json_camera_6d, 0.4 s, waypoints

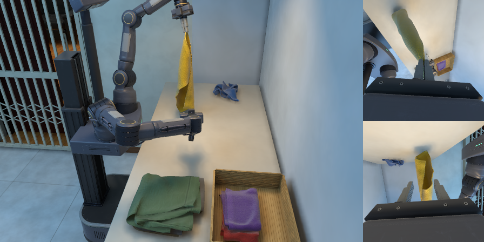R 42 -35 1564, -6 -23 97, -100 5 -5, 50. L 23 -492 1647, 19 97 14, 84 -8 -53, 2. Base. Camera 973, -1 -85 -52
{"right": {"position": [0.042, -0.035, 1.564], "rotation": [0.036, 0.973, 0.230, -0.998, 0.048, -0.051], "gripper": 0.050}, "left": {"position": [0.023, -0.492, 1.647], "rotation": [0.507, -0.220, 0.833, 0.841, -0.085, -0.534], "gripper": 0.002}, "base": [0.000, 0.000, 0.000]}

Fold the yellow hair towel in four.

{"right": {"position": [0.042, -0.035, 1.564], "rotation": [0.035, 0.973, 0.229, -0.998, 0.048, -0.051], "gripper": 0.050}, "left": {"position": [0.024, -0.501, 1.632], "rotation": [0.419, -0.166, 0.893, 0.887, -0.136, -0.442], "gripper": 0.002}, "base": [0.000, 0.000, 0.000]}
